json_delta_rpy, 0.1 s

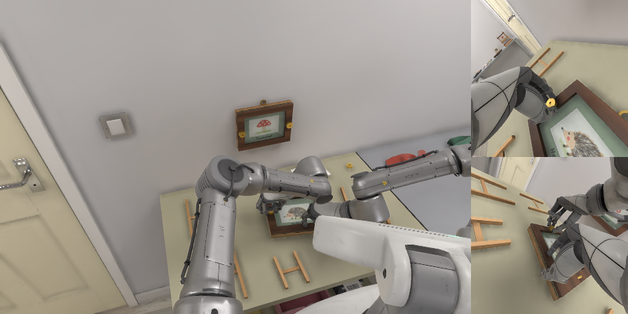R 503 -182 40, 16 13 -98, 77 61 21, 19, tips 14 26 134, 16 76 135, 7 47 80, -11 43 72. L 612 -78 47, 1 3 -100, -31 -95 -3, 16, tips 16 -36 133, 25 -67 135, 6 -69 135, -11 -43 69. Base. Camera -47 205 898, 74 -18 -65, -27 -96 -4

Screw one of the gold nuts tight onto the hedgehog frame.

{"right": {"grip": 0.18}, "left": {"rotation": {"roll": 0.1, "pitch": 0.0, "yaw": -7.2}, "grip": 0.00, "thumb": {"thumb_x": 0.6, "thumb_y": -2.9, "thumb_z": -1.3}, "index": {"index_x": -0.5, "index_y": 1.3, "index_z": -0.3}, "middle": {"middle_x": 0.1, "middle_y": 1.9, "middle_z": -0.9}, "ring": {"ring_x": 0.0, "ring_y": 0.0, "ring_z": -1.0}}}
